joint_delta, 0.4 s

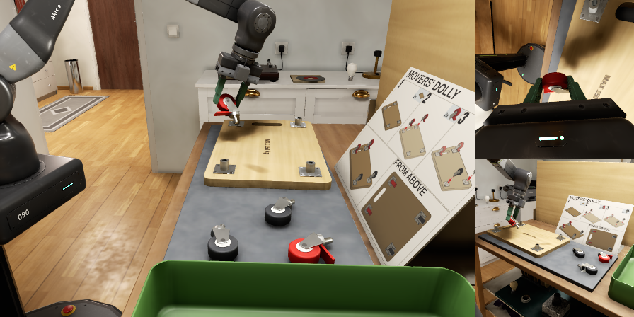R joints -43 49 62 13 85 -81, 466 363 156, -35 -2 -93, 80 51 -31, 49. Torso joints 505. Camera 759 -538 400, -26 88 -40, 96 28 0

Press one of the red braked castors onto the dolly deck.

R525593357774602391487
